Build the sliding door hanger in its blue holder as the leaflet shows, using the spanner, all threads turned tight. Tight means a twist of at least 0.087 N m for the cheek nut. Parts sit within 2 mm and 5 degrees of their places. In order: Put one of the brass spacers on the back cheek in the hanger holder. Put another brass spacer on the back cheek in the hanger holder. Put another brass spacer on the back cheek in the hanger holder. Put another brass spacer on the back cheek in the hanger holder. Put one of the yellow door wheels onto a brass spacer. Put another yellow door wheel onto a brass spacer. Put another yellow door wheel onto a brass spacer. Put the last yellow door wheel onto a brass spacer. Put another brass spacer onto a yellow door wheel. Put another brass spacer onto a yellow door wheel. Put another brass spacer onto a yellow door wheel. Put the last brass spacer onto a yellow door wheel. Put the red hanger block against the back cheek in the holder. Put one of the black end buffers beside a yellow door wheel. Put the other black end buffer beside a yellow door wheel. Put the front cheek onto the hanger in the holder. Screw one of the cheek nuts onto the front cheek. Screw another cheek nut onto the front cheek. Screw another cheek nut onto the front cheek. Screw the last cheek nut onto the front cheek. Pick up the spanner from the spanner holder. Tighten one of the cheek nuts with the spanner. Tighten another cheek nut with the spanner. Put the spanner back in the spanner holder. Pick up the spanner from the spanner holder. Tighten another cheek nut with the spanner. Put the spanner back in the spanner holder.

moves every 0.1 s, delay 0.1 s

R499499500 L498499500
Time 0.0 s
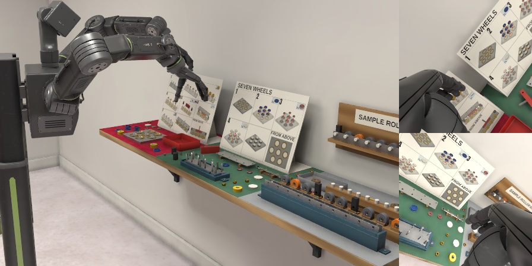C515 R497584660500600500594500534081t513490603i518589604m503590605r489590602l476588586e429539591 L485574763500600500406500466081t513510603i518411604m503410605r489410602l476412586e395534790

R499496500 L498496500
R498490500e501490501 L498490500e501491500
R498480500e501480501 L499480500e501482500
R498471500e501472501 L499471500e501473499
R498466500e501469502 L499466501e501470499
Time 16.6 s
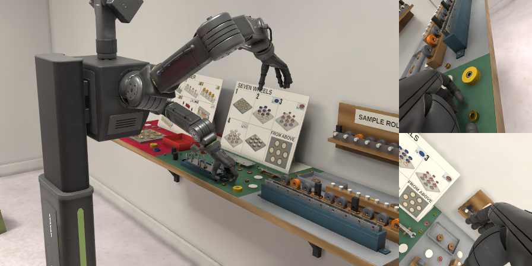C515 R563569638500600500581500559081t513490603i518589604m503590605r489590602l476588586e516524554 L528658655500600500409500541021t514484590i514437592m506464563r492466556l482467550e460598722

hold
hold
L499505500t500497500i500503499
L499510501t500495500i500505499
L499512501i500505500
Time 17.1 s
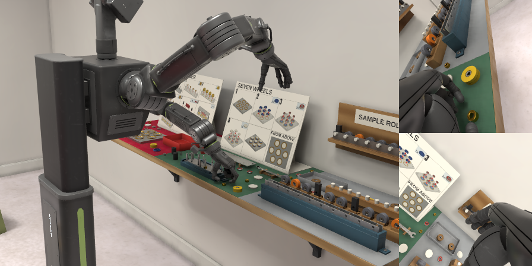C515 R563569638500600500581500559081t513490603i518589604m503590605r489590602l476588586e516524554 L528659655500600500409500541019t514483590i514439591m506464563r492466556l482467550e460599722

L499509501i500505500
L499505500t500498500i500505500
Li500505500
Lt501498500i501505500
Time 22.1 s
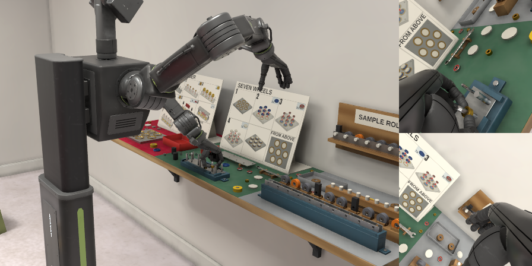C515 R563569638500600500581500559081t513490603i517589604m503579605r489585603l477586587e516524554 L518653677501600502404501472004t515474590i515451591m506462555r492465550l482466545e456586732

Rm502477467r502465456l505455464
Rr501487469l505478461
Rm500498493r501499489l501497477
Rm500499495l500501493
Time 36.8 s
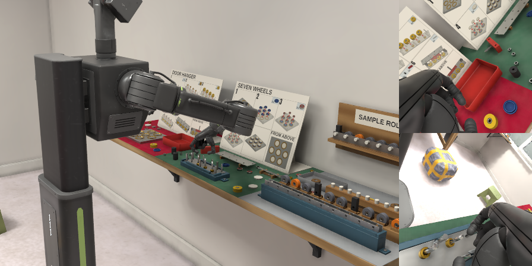C515 R511644693501600502406500535021t514516590i514563592m505537561r492534553l482533549e536591615 L447624763500600499405500468012t514478591i514444591m506463562r492466556l481466549e353571736

R573506480500532500500m500500501l500500501e509497464
R575510480500533500500r500500501e506499467
R575510480500533500500e504499471
R575511479500533500500
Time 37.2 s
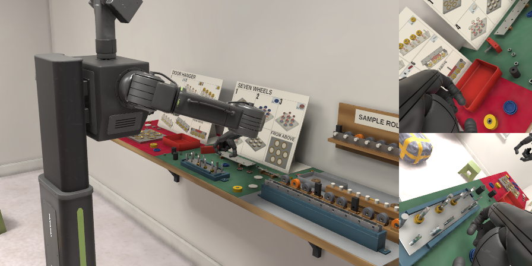C515 R533646687501600501422500563021t514516590i514563592m505537562r492534555l482533550e540589604 L447624762500600499405500468012t514478591i514444591m506463562r492466556l481466549e353572736

R575511479499533500500
R575511479499533500500
R575511480500533500500
R575511480500533499500
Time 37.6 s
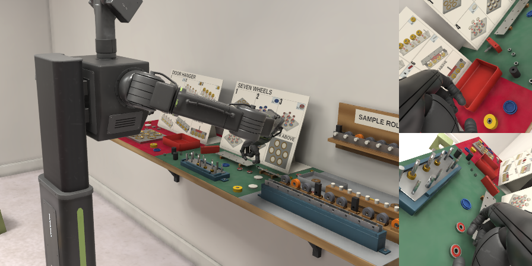C515 R556649681500600500448500586021t514516590i514563592m505537562r492534555l482533550e540589597 L447624762500600499405500468012t514478591i514444591m506463562r492466556l481466549e353571736

R574511480500532499500
R571511481500531499500
R563511483500528499500
R552513485500523499500
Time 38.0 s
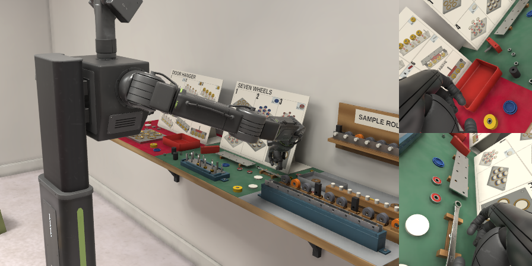C515 R578653675500600500479500598021t514516590i514563592m505537562r492534555l482533550e540591597 L447624762500600500405500468012t514478591i514444591m506463562r492466556l481466549e353571736

R536514490500516499500
R522515493500510499500
R510511497
hold
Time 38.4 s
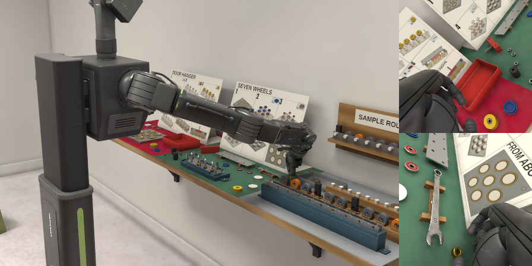C515 R589657672500600500497500600021t514516590i514563592m505537562r492534555l482533550e539592602 L447624762500600500405500468012t514478591i514444591m506463562r492466556l481466549e353571736

hold
hold
hold
R499505500t500503500i500497500
R500511500t500505500i500495500
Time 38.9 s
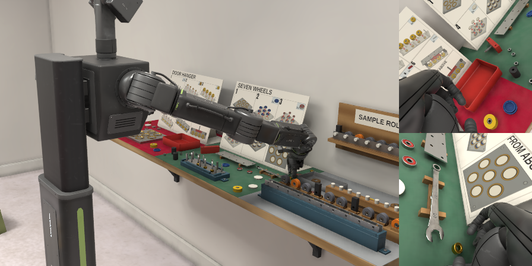C515 R590658672500600500498500600021t514516590i514563592m505537562r492534555l482533550e538593604 L447624762500600500405500468012t514478591i514444591m506463562r492466556l481466549e353571736

R500513500i500495500
R499511499i501495500
Rt501502500i501495500
Rt501502500i501495500
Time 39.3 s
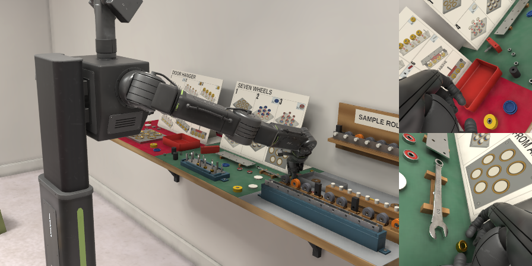C515 R590662672500600500498500600014t514520590i514557592m505537562r492534555l482533550e537595607 L447624762500600500405500468012t514478591i514444591m506463562r492466556l481466549e353571736

Rt500503500i500495500
Rt500503500i500496500
Rt500503500i500496501
Rt500503500i500496501
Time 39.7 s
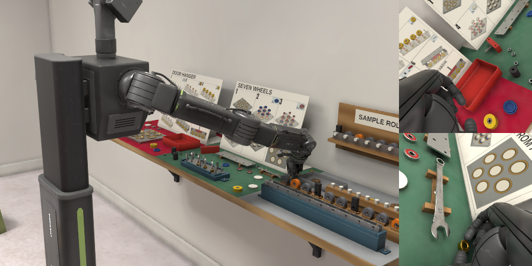C515 R590662672500600500498500600008t514523590i515552591m505537562r492534555l482533550e537595607 L447624762500600499405500468012t514478591i514444591m506463562r492466556l481466549e353571736

Rt500504500i500496501
Rt500499500i500499500
Rt500502499i500498499m500500499r500500499
Rm500500497r500500497l501500498
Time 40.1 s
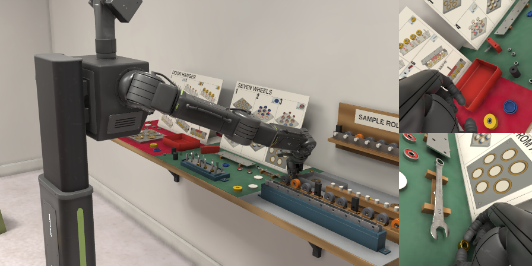C515 R590662672500600500498500600005t514525591i515549592m505537562r492534555l482533550e537595607 L447624762500600499405500468012t514478591i514444591m506463562r492466556l481466549e353571736

R500500498t501503499i501497499
R500497498m500500497
R499492499t501503499m500500497r500500498l500500498e503492494
R497483500500501500500t500503499i500497499r500500498e507489487
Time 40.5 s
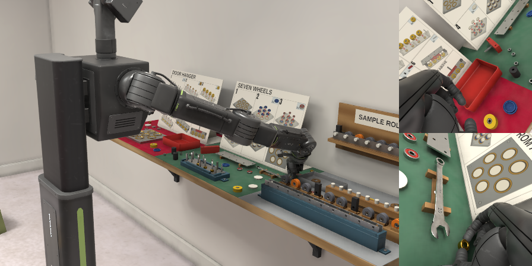C515 R590662672500600500498500600004t515526590i516549591m505537559r492534552l483533548e537595607 L447624762500600499405500468012t514478591i514444591m506463562r492466556l481466549e353571736

R493476501500502500500
R482474504500504500500i500496499m500500498r499501498l500501499
R469477508500506500500
R455482512500508500500
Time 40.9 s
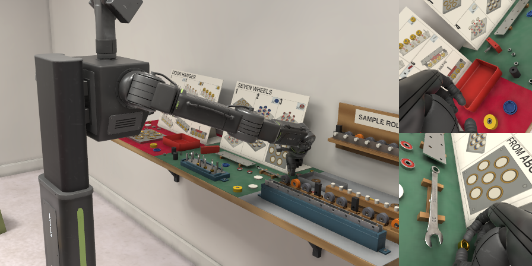C515 R589656673501600500500500600004t515526590i515549591m505537557r492534550l482533546e539591601 L447624762500600499405500468012t514478591i514444591m506463562r492466556l481466549e353572736

R443486516500510500500
R434489519501512501500
R428490521501513501500
R425491522501513501500e503487497
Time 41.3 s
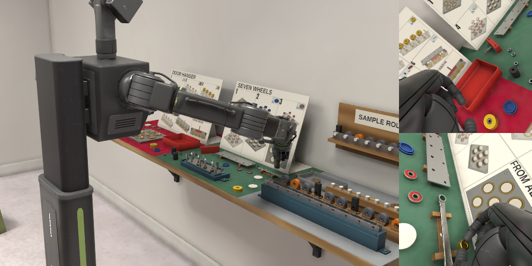C515 R574652677502600499510501600004t514526590i515548592m505537555r491535550l482534545e541586591 L447624762500600499405500468012t514478591i514444591m506463562r492466556l481466549e353572736

R424491523501513501500e502492506
R425490523501514501500e500501511
R425490523501514501500e498509517
R426489523501514501500e496514524
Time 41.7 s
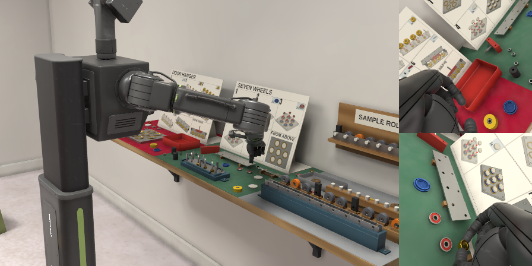C515 R552649685501600499523501597004t514526590i515548592m505537555r491535550l482534545e542583591 L447624762500600499405500468012t514478591i514444591m506463562r492466556l481466549e353572736

R427490523501514500500e494517531
R427490523501515500500e492518538
R427490523501515500500e488519546
R428490522501514500500e486516550
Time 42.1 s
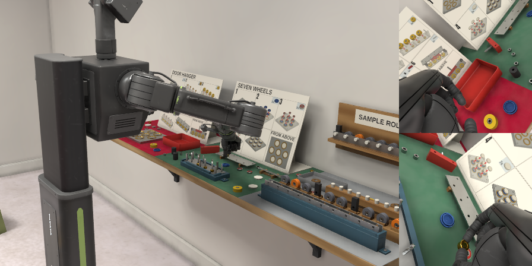C515 R530647693501600499537501593004t514526590i515548592m505537555r491535550l482534545e540588599 L447624762500600500405500468012t514478591i514444591m506463562r492466556l481466549e353572736

R430491521501513500500e485505556
R437494518501512500500e485493557
R447497515501510500500e486484554
R463503510500507500500e488485541
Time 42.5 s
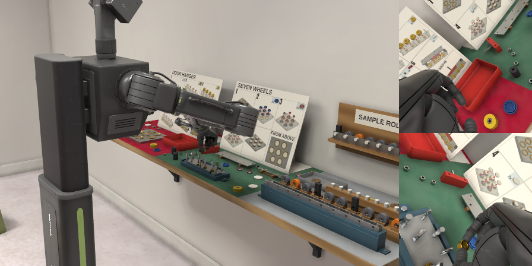C515 R508644700501600499550500587004t514526590i515548592m505537555r491535550l482534545e537591615 L447624762500600499405500468012t514478591i514444591m506463562r492466556l481466549e353572736

R477508506500504500500e491490527
Re495495514
R496505500
hold
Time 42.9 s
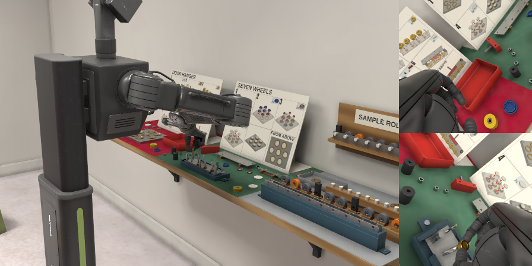C515 R499646703501600500556500583004t514526590i515548592m505537555r491535550l482534545e534587626 L447624763500600500405500468012t514478591i514444591m506463562r492466556l481466549e353571736

hold
hold
hold
R500499498501500499500e500496502
R500499498502500499500e501493502
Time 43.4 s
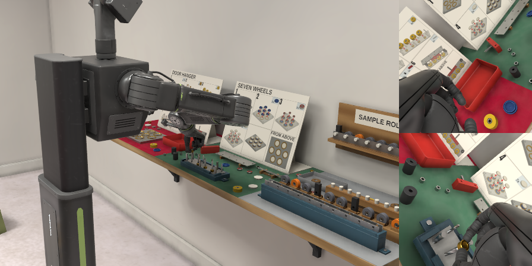C515 R499646703501600500556500583004t514526590i515548592m505537555r491535550l482534545e534587626 L447624762500600499405500468012t514478591i514444591m506463562r492466556l481466549e353572736

R500501498e500492504
R499504499e500493504
R500509499e499497504
R500513499
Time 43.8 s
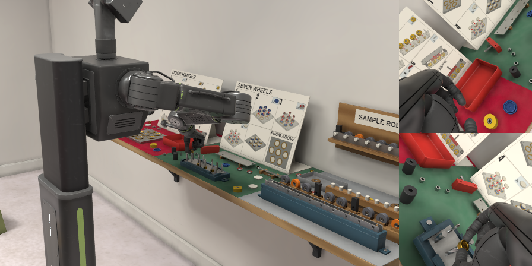C515 R499647703502600501556498583004t514526590i515548592m505537555r491535550l482534545e534585627 L447624762500600499405500468012t514478591i514444591m506463562r492466556l481466549e353572736

R500515498
R500515498
R500511498
hold
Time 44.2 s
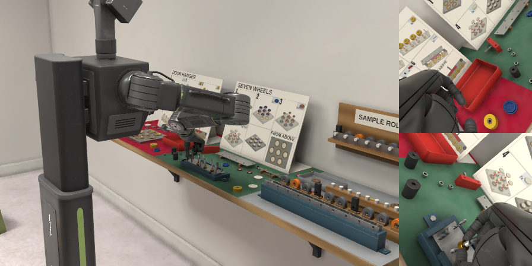C515 R499651703502600501556498583004t514526590i515548592m505537555r491535550l482534545e533586627 L447624762500600499405500468012t514478591i514444591m506463562r492466556l481466549e353572736

hold
hold
Ri501496497l500500499
hold
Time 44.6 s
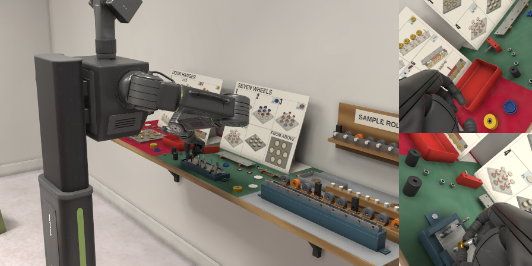C515 R499653703502600501556498583004t514526590i515548592m505537555r491535550l482534545e533587627 L447624762500600499405500468012t514478591i514444591m506463562r492466556l481466549e353572736

hold
Lt500502503i499496505
Lt500510511i498486512
Lt499523513i498475512
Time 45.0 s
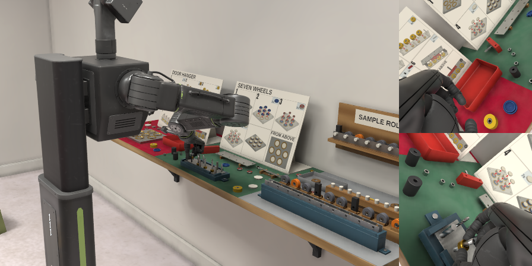C515 R499653703502600501556498583004t514526590i516548591m505537555r491535549l482534545e533587627 L447624762500600499405500468015t514479593i514441595m506463562r492466556l481466549e353572736

Lt501527509i500476507
Lt499522502i501483500
Lt499511499
hold
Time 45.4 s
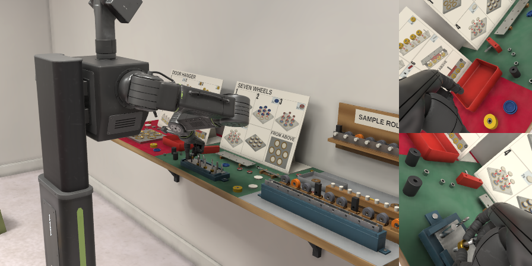C515 R499653703502600501556498583004t514526590i516548591m505537555r491535549l482534545e533587627 L447624762500600499405500468057t514508604i513413605m506463562r492466556l481466549e353572736

hold
hold
Lt500501500
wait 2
Ri500497499 L494504507501499500500t500497501i500503500l501501501
R500498499t500501500i500499500 L488508517501498500500t500492501i500508500
Rt500499500i500501500 L480514529500497500500t500487501i500510500
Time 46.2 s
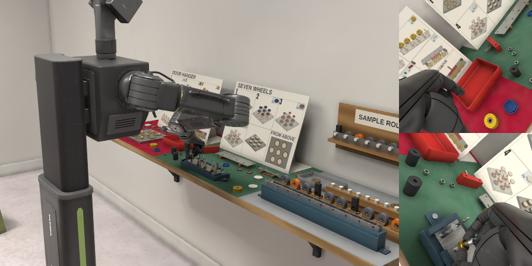C515 R499653703502600501556498583004t514526590i515548591m505537555r491535549l482534545e533587627 L447624763500600500405500467056t513509604i513418606m506463562r492466556l482467549e353572736

R499497499t500498500 L475518537500496500500t500487500e498504497
R499494499t500498500i500502500e500493503 L470523546500495500500t500496500i500498499
R500488498t500497500i500502500e502485504 L466526553501494500500t500494500i500505500m500500499r500500498l500500499
R504479494t499496500i499506500m500500501r500500501l500500501e506469503 L463529557501494500500t500497500i500502500m499500500r500499500l500500501
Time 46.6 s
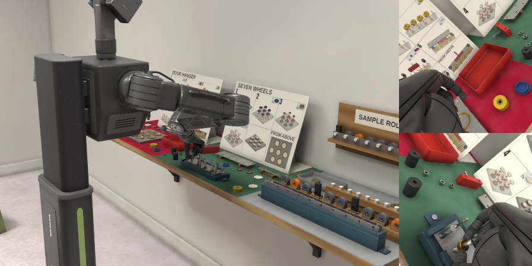C515 R499652703502600501556498583007t514523591i515550592m505537555r491535549l482534545e533587627 L439630775500600499407500464041t513497605i513424605m506463562r492466556l482467550e352572735

R509472486t500499500i499506500m500500504e510459497 L461530560501494500500l500500501
R519471472500501500500m500500505r500500502l500500501e517457480 L460530561501494500500t500493500i500505500m500500498r500500498l500500499
R528475457m500500505l500500501e522464460 L460530561501493501500t499500500i500501500m500500501r500501500l501500500
R536479445r500500502l500500501 L460529561501493501500t500495500i500506500m500500499r500500499l500500499
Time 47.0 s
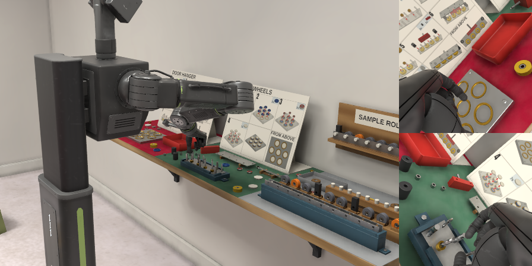C515 R502644699502600502556497583012t514522591i514556592m505536560r491535551l481534546e536577626 L428640794501600499409500458032t513491605i513430606m505463561r492466554l482467549e354572737

R539482438499501500500l500500501 L461529561501493501500t500502500i500498500m500500502r500500501l500500501
R541484435m500500501r500500502l501500501 L463526557502494501500m500500501e543495528
R542485434499501500500l501500501e510489443 L467523553503494501500e544505526
R542485434499501501500r500500502l500500501e504486411 L472519546503495501500e541514521
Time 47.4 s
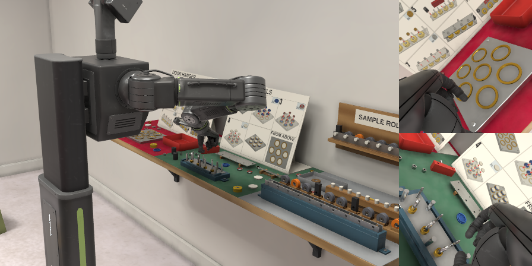C515 R513639681502600502556498583012t514522591i514557592m505536562r491535553l482534547e543569607 L417649812500600498412499453033t513492605i513429606m505463562r492466555l482467550e364570744

R542484434499501501500l500500501e496488407 L478517536502496500500
R542485433l500500501e487491403 L486514523
R542485433499501501500r500499501l500500501e478490405 L493508511
R542485434
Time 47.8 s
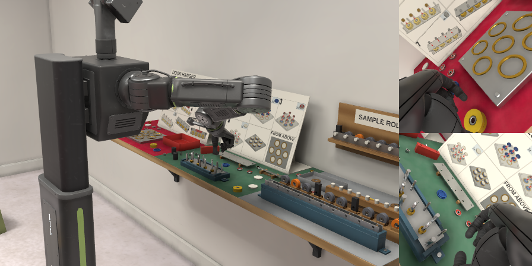C515 R526634661501600501557499582012t514522591i514557592m505536562r491535554l482534548e542565579 L411654823500600499414500449034t513492605i513428606m505463562r492466555l482467550e375574750

R542485434
R542485435500502500500l501500501
R542485435
R542485435499502500500
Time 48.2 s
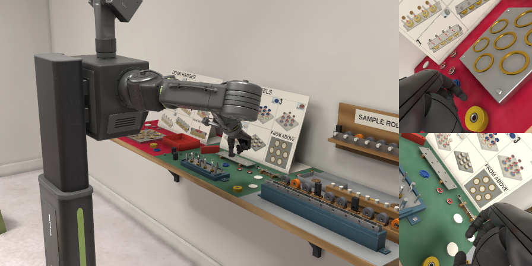C515 R538630641501600500558499581012t514522591i514557592m505536562r491534555l482534549e531564552 L410654824500600500414500449034t513492605i513428606m505463562r492466555l482467550e377575751

R541486436l500499501
R538486440
R535488445
R530489451500501500500
